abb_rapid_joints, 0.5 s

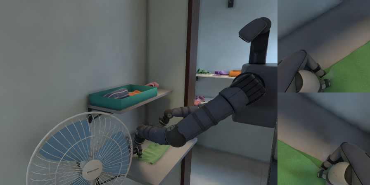R joints 42 18 -52 62 38 -52 36, 627 -96 777, -18 24 -96, 98 5 -17, 0, tips 15 43 125, 17 54 126, 6 45 63, -10 43 56, -22 42 51. L joints 48 27 -67 63 54 -45 35, 621 137 777, -20 -23 -95, -98 10 18, 0, tips 15 -40 125, 16 -52 126, 7 -45 64, -10 -43 56, -22 -41 51. Torso joints 763. Base. Camera 19 1109 1419, 52 -83 -21, -85 -53 0
T_ROB_R: MoveAbsJ [41.5,17.6,-51.7,61.8,38.3,-52.4,35.5], vmax, fine, tool0;
T_ROB_R: g_MoveTo 0.0;
T_ROB_R: Set_thumb [15.3,43.3,125.1];
T_ROB_R: Set_index [16.7,54.4,126.4];
T_ROB_R: Set_middle [6.3,44.7,63.2];
T_ROB_R: Set_ring [-10.3,42.7,56.0];
T_ROB_R: Set_little [-22.1,41.6,51.1];
T_ROB_L: MoveAbsJ [48.2,26.7,-67.0,63.2,53.6,-45.5,34.6], vmax, fine, tool0;
T_ROB_L: g_MoveTo 0.0;
T_ROB_L: Set_thumb [15.0,-40.1,125.1];
T_ROB_L: Set_index [16.5,-52.0,125.8];
T_ROB_L: Set_middle [6.6,-44.6,63.6];
T_ROB_L: Set_ring [-10.4,-43.0,56.1];
T_ROB_L: Set_little [-22.1,-41.5,50.8];
Set_torso [763.2];
Set_base [0.0,0.0,0.0];

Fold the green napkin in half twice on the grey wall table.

T_ROB_R: MoveAbsJ [43.9,15.0,-51.4,55.6,40.0,-50.8,32.4], vmax, fine, tool0;
T_ROB_R: g_MoveTo 6.4;
T_ROB_R: Set_thumb [15.2,32.6,124.4];
T_ROB_R: Set_index [15.4,62.7,124.8];
T_ROB_R: Set_middle [6.3,42.7,73.9];
T_ROB_R: Set_ring [-10.2,40.7,66.0];
T_ROB_R: Set_little [-21.0,39.0,59.1];
T_ROB_L: MoveAbsJ [49.7,23.8,-66.5,57.2,56.0,-44.7,30.4], vmax, fine, tool0;
T_ROB_L: g_MoveTo 5.9;
T_ROB_L: Set_thumb [14.9,-33.8,124.2];
T_ROB_L: Set_index [15.0,-63.2,124.6];
T_ROB_L: Set_middle [6.6,-43.6,73.6];
T_ROB_L: Set_ring [-10.4,-41.0,65.0];
T_ROB_L: Set_little [-21.4,-39.3,59.8];
Set_base [-0.2,0.0,0.0];
